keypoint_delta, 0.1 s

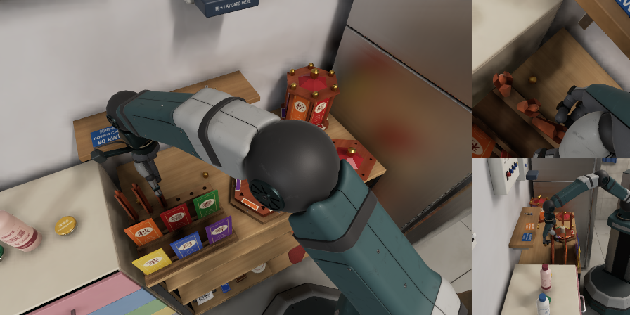R -207 583 337, 28 80 -54, -36 61 71, 21, tips 15 37 124, 23 75 95, 4 71 102. Base. Camera 730, -1 80 60, 100 1 0

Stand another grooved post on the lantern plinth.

R500500500500499500500499500t501500500i500500500m500500500 B500500500
